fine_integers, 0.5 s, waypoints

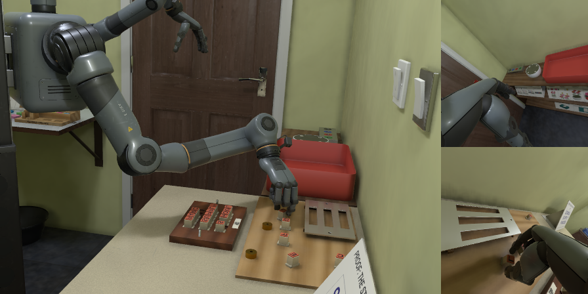R 525 -477 41, 0 0 -100, -14 -99 0, 14, tips 17 26 124, 25 67 125, 6 44 75, -13 40 67. L 588 148 414, 0 0 -100, -100 0 0, 96, tips 17 13 122, 29 -106 123, 6 -107 125, -18 -107 121. Camera -250 -1318 506, 54 80 -26, 83 -55 5
52546,-47740,4095,31306,-2186,-46,1355,1705,2561,12394,2537,6748,12503,560,4383,7490,-1307,3988,6665,58796,14785,41357,22218,-22195,-13,9600,1694,1266,12196,2906,-10598,12349,560,-10691,12459,-1799,-10701,12099

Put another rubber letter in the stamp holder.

52576,-47772,3537,31303,-2193,-11,38,1710,3508,12397,2506,5822,12510,560,4385,7502,-1309,3988,6676,58794,14787,41358,22219,-22195,-14,9600,1694,1266,12196,2906,-10598,12349,560,-10690,12459,-1799,-10701,12100
